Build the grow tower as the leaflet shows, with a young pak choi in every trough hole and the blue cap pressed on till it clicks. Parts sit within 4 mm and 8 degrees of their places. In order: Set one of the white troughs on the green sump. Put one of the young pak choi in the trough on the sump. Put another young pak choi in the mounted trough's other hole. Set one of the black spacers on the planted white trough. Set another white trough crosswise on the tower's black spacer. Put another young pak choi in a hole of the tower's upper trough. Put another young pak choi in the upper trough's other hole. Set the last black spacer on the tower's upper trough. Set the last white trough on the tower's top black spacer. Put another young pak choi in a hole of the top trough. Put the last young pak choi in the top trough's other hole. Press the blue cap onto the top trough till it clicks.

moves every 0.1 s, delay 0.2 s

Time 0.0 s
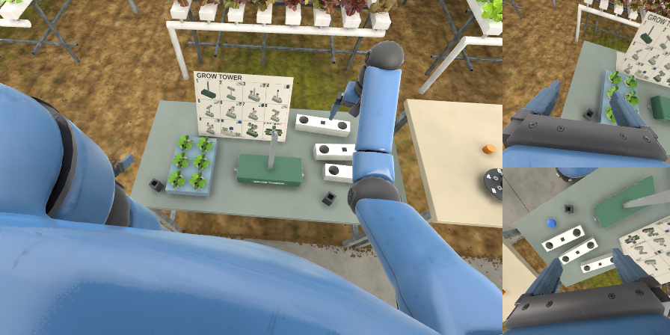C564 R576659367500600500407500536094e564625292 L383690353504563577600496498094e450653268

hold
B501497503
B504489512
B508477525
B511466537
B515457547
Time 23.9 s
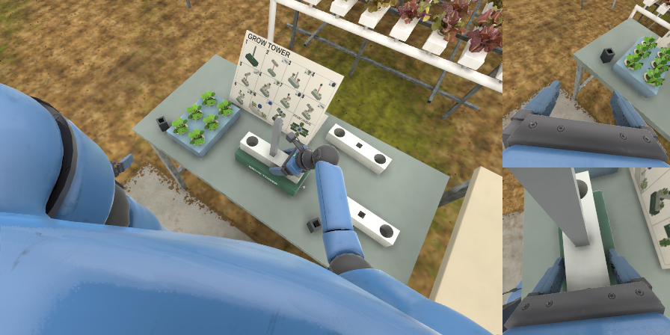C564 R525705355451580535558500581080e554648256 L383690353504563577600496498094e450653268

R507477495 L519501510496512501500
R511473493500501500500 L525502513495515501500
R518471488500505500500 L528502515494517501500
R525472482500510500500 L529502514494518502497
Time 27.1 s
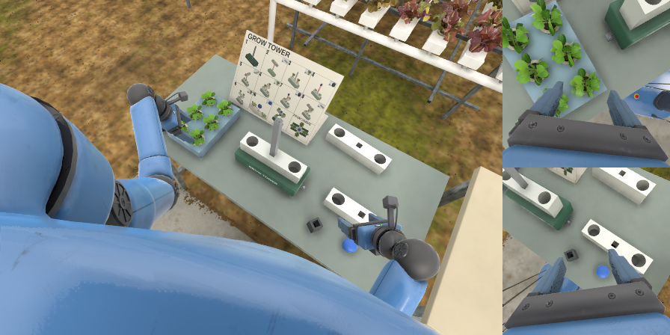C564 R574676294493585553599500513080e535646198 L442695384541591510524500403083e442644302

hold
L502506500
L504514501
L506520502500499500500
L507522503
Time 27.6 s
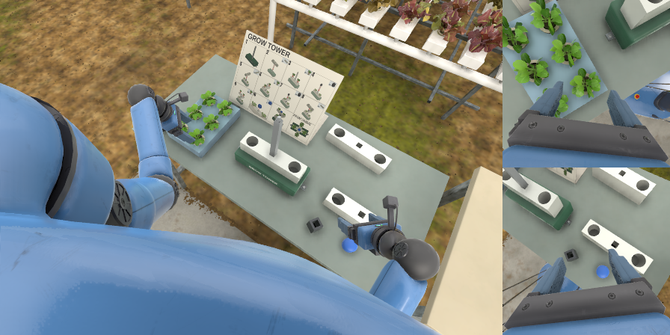C564 R574676294493585553599500513080e535646198 L443697385541591510524500403083e442644302

L508522502
L507518502
L505514501
L503510501
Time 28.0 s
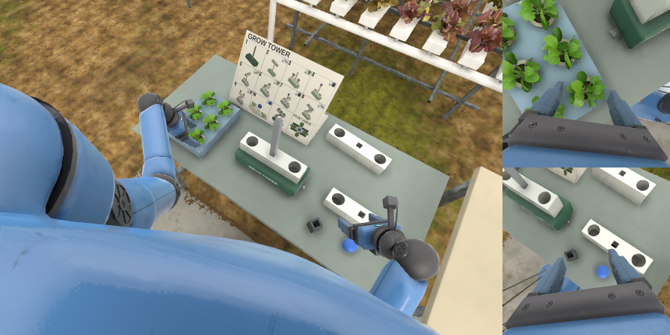C564 R574676294493585553599500513080e535646198 L446707386541591510525500403083e443644303

L502505500
hold
hold
L500500500500500500497
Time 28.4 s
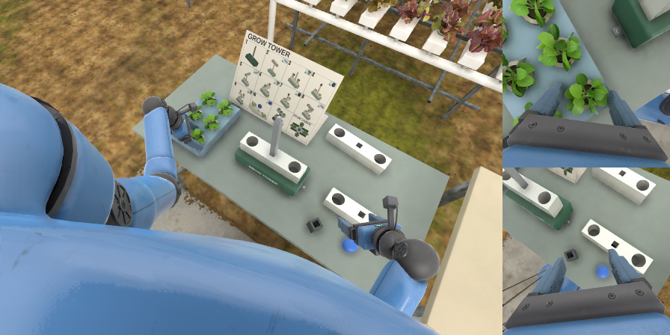C564 R574676294493585553599500513080e535646198 L447710386541591510525500403083e444644304

L500500500500500500496
hold
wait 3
L500500500500500500497
hold
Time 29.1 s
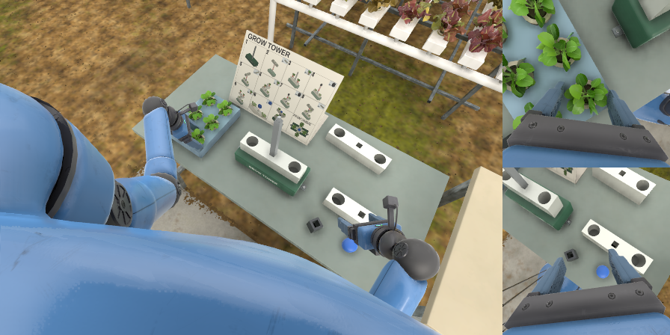C564 R574676294493585553599500513080e535646198 L447711386541591511525500403079e444644304

L500499500500500500497
hold
hold
hold
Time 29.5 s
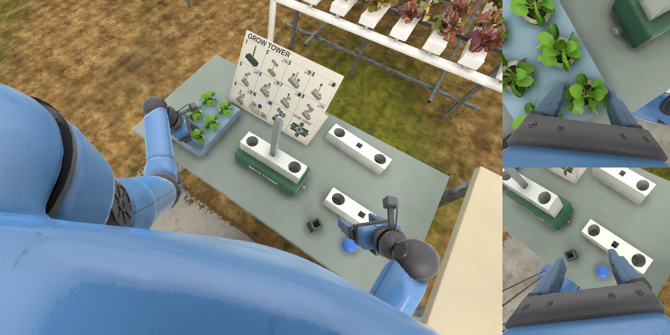C564 R574676294493585553599500513080e535646198 L447710386541591511525500403075e444644304

L500491500
L500480500
L500472500
L502468499
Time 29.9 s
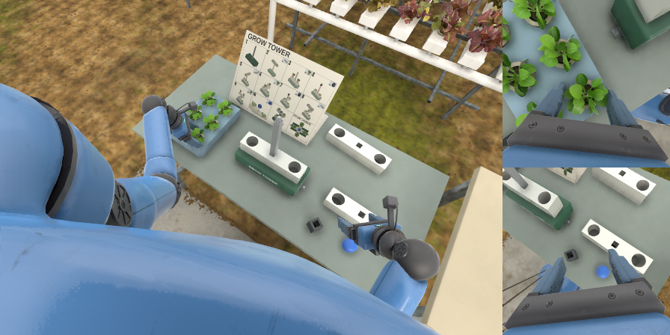C564 R574676294493585553599500513080e535646198 L447708386541591511525500403075e444644303

L511469495
L522473490
L534477485500498500500
L543478483500495500500
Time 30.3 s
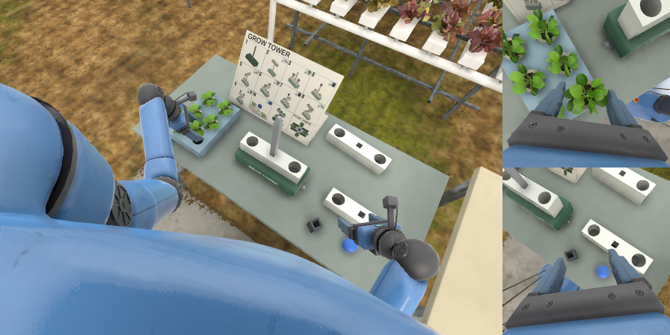C564 R574676294493585553599500513080e535646198 L451695384541591511525500403075e445645301

L547477483500493500500
L547477484500492500500
L546482485499493499500
L543488487499494499500
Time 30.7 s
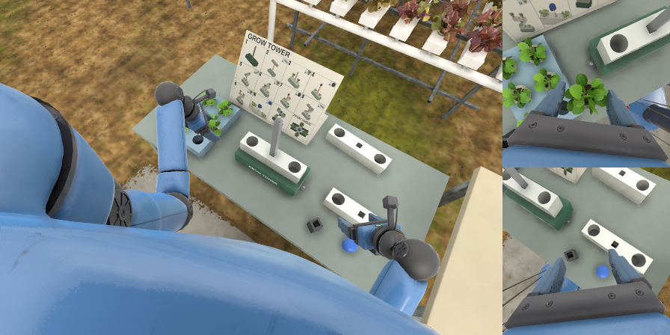C564 R574676294493585553599500513080e535646198 L469684377539591515533501406075e451649292

L534494490500496499500
L523498494500498500500
L511500497500499500500
L503500499
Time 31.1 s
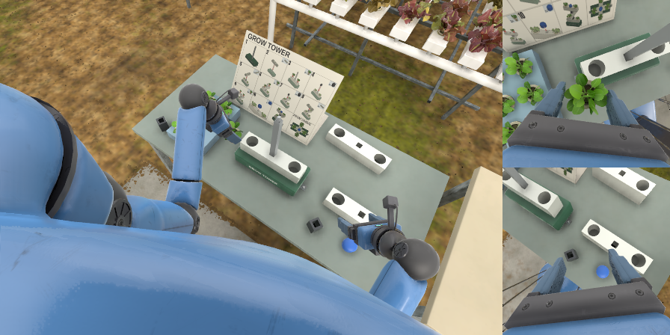C564 R574676294493585553599500513080e535646198 L486680372538591517540500409075e455650286

hold
hold
hold
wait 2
L508500501
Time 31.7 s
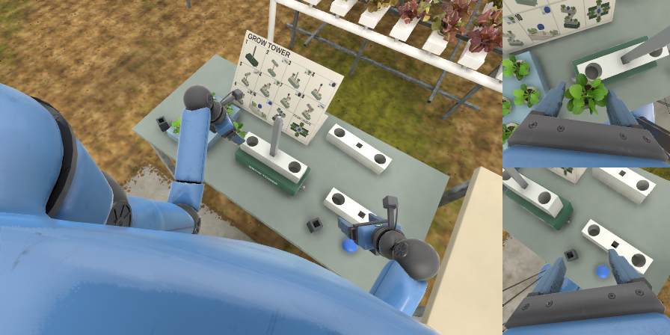C564 R574676294493585553599500513080e535646198 L488680372538591517541500409075e456651286

L518501503500500499500
L526501504
L529502504
L524507503
L516511503
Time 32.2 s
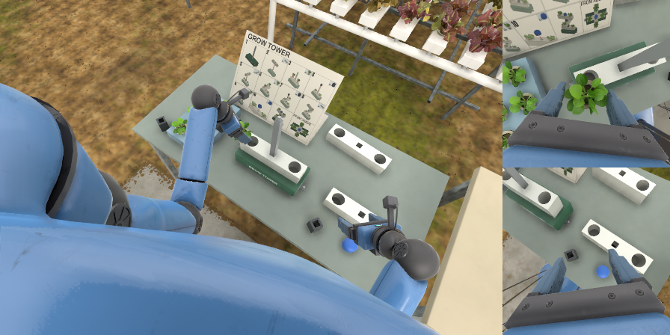C564 R574676294493585553599500513080e535646198 L495680373539591517541500409075e458650287

L508514501
L502515500
L500516500
L500518500
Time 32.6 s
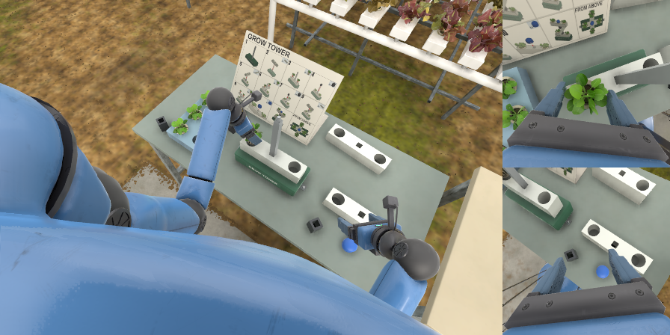C564 R574676294493585553599500513080e535646198 L502685374539591517541500409075e460650288

L500516500
L500512500501500500511
L500506500
hold
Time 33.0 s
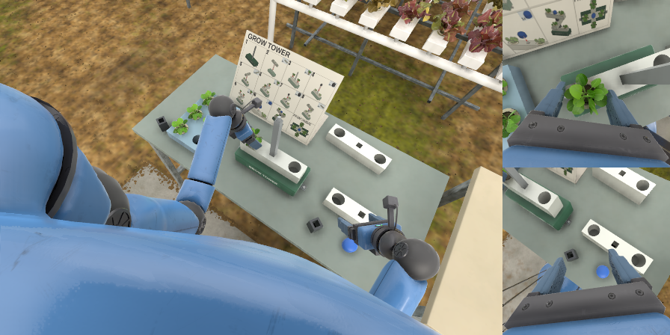C564 R574676294493585553599500513080e535646198 L502693374539591517541500409075e459650287

hold
hold
hold
L497492499
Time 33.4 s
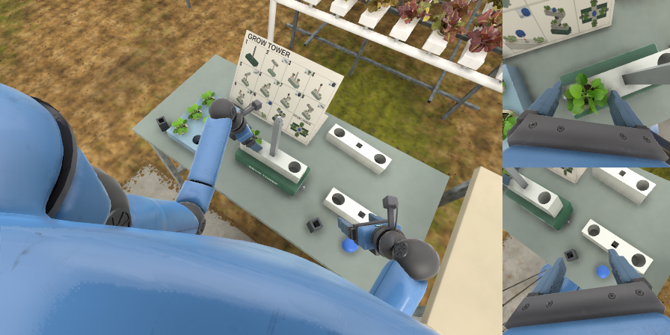C564 R574676294493585553599500513080e535646198 L502694374539590518541500409086e459650287

L494484497
L491477496
L488474496
L479478498500497499500
L470486501500495499500
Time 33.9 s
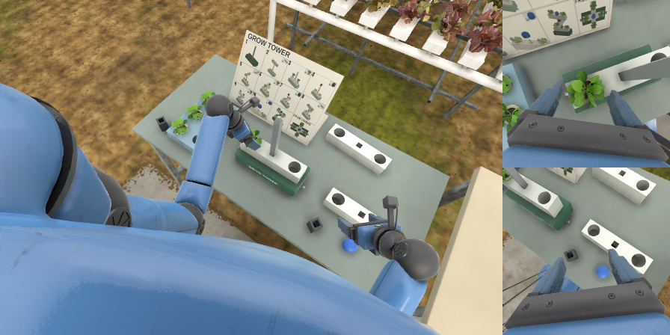C564 R574676294493585553599500513080e535646198 L500688373539590518541501409086e459650286

L460494505500492499500
L453500509500489499500
L451505512500488500500
L452508514500488500500
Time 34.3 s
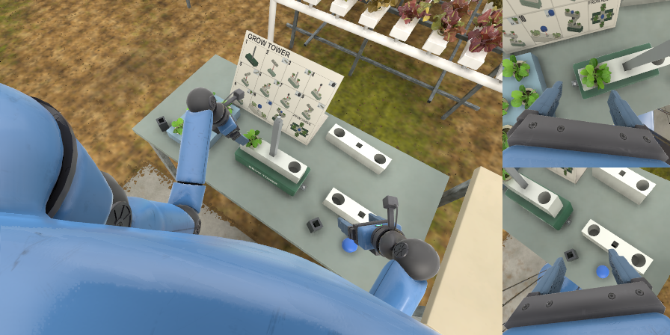C564 R574676294493585553599500513080e535646198 L487681374539590521548500412086e456651285

L453509516500487500500
L452510517500486500500
L452511518501486500500
L453512518501486500500
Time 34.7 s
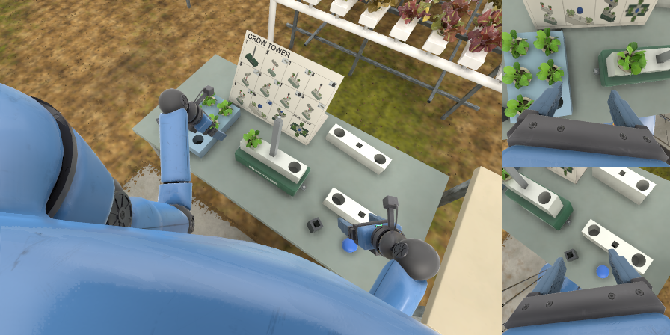C564 R574676294493585553599500513080e535646198 L466684380535589528564499423086e452651286

L453512518501485500500
L454512519501485500500
L457512518500486500500
L461512515500487500500
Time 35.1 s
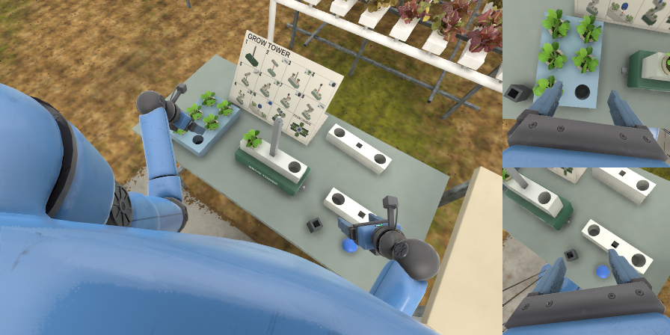C564 R574676294493585553599500513080e535646198 L445689388529589536579499438086e448649290

L470509511501490501500
L481506507501494501500
L491502503
L498500500500499500500
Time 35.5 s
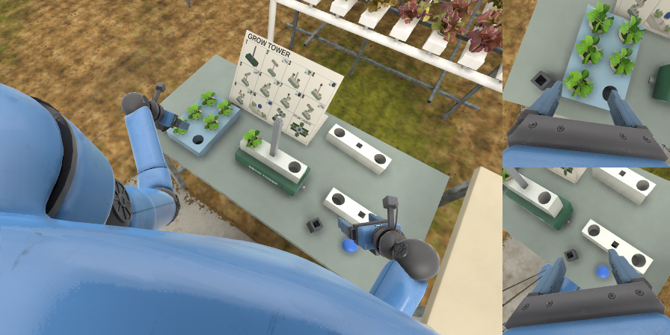C564 R574676294493585553599500513080e535646198 L428695394522589541589499454086e443647295

hold
hold
hold
hold
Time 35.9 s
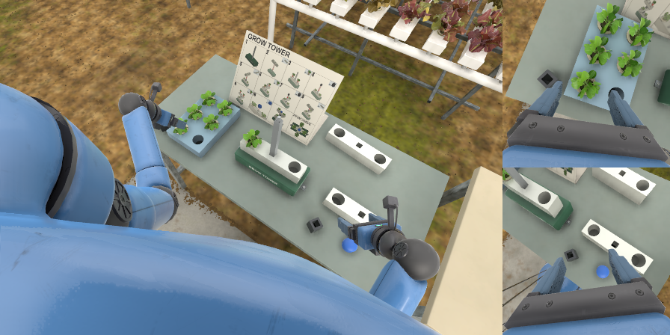C564 R574676294493585553599500513080e535646198 L426695395521589542590499457086e442647296

hold
L502506503
L504513505501500500500
L505519507
L504522508
L503521508
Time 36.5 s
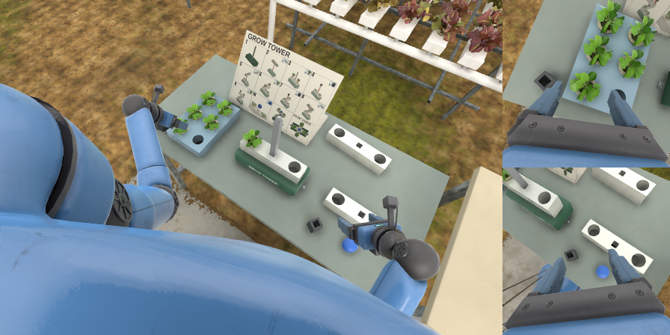C564 R574676294493585553599500513080e535646198 L427699397521588542590500456086e442647297

L503519506
L502515504
L502510504
hold
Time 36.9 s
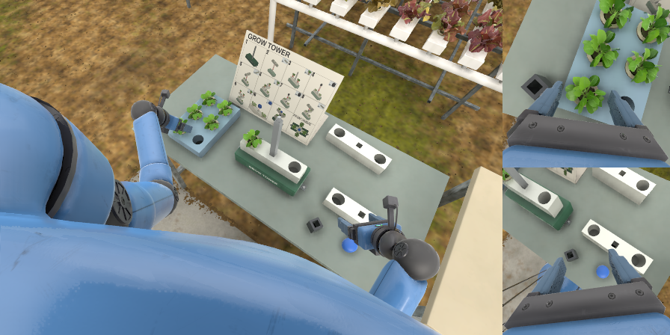C564 R574676294493585553599500513080e535646198 L428708399521588542590500456086e442646299

L500501500
hold
L500500499500500501497
L500500500500500501496
